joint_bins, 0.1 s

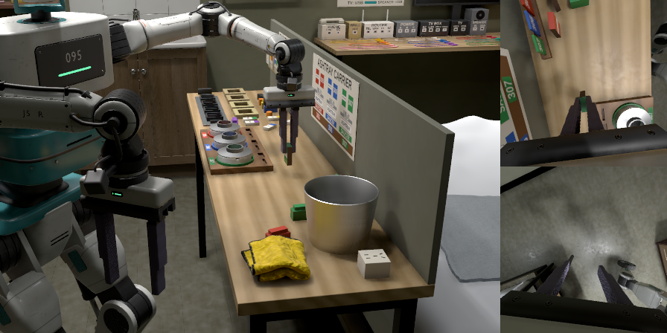R joints 104 47 -108 74 101 -85 -70, 549 -347 128, 0 0 -100, -100 -9 0, 70. L joints 108 65 -117 89 -82 79 -32, 477 420 83, 1 0 -100, -81 -59 -1, 13. Torso joints 315. Base. Camera 1042 -943 606, -42 83 -36, 90 45 0

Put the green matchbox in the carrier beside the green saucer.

128 128 128 128 128 128 128 139 131 143 128 139 123 132 125 20 128 128 128 128
